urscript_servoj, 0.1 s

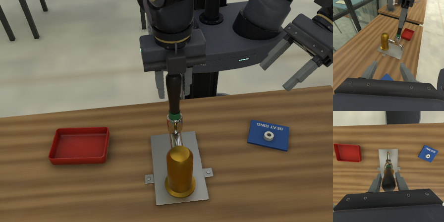R joints 21 33 46 74 -42 90 24, 519 -234 229, 0 0 -100, 0 100 0, 40. L joints -9 26 6 98 34 41 95, 505 -9 221, 22 -74 -64, -96 -28 0, 66. Torso joints 457. Camera 973 -305 658, -68 8 -73, 16 99 -4
servoj([0.3687, 0.5784, 0.8024, 1.2890, -0.7287, 1.5786, 0.4185]) # right
rq_move(163) # right
servoj([-0.1629, 0.4512, 0.1026, 1.7092, 0.5902, 0.7121, 1.6576]) # left
rq_move(103) # left
set_torso([0.457])

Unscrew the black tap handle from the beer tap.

servoj([0.3225, 0.5559, 0.7158, 1.2865, -0.6823, 1.5564, 0.8957]) # right
